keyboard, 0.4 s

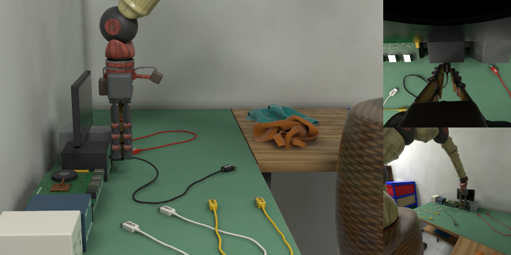R -155 368 1193, 0 100 0, -6 0 100, 18. Base. Camera 432, 0 26 97, 100 0 0

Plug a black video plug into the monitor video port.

> a15 r1 s1 x18
